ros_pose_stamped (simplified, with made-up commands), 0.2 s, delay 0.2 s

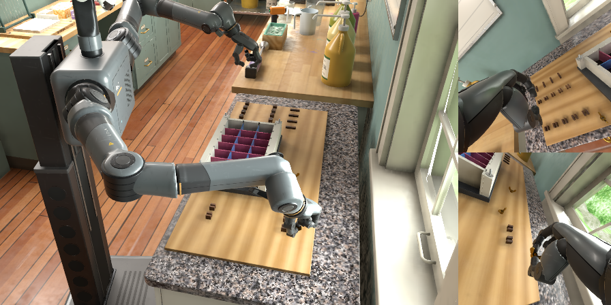R 645 -391 71, 0 0 -100, 68 74 1, 1, tips 17 32 107, 25 56 109, 6 44 63, -14 42 56. L 522 363 217, 0 0 -100, -100 10 0, 9, tips 17 -29 108, 25 -64 109, 6 -44 75, -13 -40 67. Base. Camera 474 -1245 874, -1 84 -55, 100 2 0
right_pose: {position: {x: 0.6451, y: -0.3912, z: 0.0710}, orientation: {x: 0.363, y: 0.932, z: 0.003, w: 0.000}}
right_gripper: {position: 0.0012}
right_thumb: {thumb_x: 0.0170, thumb_y: 0.0321, thumb_z: 0.1070}
right_index: {index_x: 0.0247, index_y: 0.0556, index_z: 0.1087}
right_middle: {middle_x: 0.0056, middle_y: 0.0439, middle_z: 0.0635}
right_ring: {ring_x: -0.0135, ring_y: 0.0425, ring_z: 0.0564}
left_pose: {position: {x: 0.5221, y: 0.3630, z: 0.2171}, orientation: {x: 0.671, y: -0.741, z: -0.002, w: 0.001}}
left_gripper: {position: 0.0089}
left_thumb: {thumb_x: 0.0171, thumb_y: -0.0286, thumb_z: 0.1078}
left_index: {index_x: 0.0255, index_y: -0.0639, index_z: 0.1089}
left_middle: {middle_x: 0.0056, middle_y: -0.0441, middle_z: 0.0745}
left_ring: {ring_x: -0.0131, ring_y: -0.0402, ring_z: 0.0665}
base: {forward: 0.0000, left: 0.0000, turn_left: 0.000}

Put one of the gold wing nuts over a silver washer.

right_pose: {position: {x: 0.6297, y: -0.3414, z: 0.1326}, orientation: {x: 0.384, y: 0.923, z: 0.025, w: 0.004}}
right_gripper: {position: 0.0000}
right_thumb: {thumb_x: 0.0185, thumb_y: 0.0366, thumb_z: 0.1057}
right_index: {index_x: 0.0248, index_y: 0.0510, index_z: 0.1062}
right_middle: {middle_x: 0.0056, middle_y: 0.0439, middle_z: 0.0634}
right_ring: {ring_x: -0.0134, ring_y: 0.0425, ring_z: 0.0563}
left_pose: {position: {x: 0.5216, y: 0.3634, z: 0.2172}, orientation: {x: 0.671, y: -0.741, z: -0.002, w: 0.001}}
left_gripper: {position: 0.0090}
left_thumb: {thumb_x: 0.0170, thumb_y: -0.0287, thumb_z: 0.1077}
left_index: {index_x: 0.0249, index_y: -0.0640, index_z: 0.1088}
left_middle: {middle_x: 0.0056, middle_y: -0.0441, middle_z: 0.0746}
left_ring: {ring_x: -0.0131, ring_y: -0.0402, ring_z: 0.0666}
base: {forward: -0.0001, left: 0.0000, turn_left: 0.000}
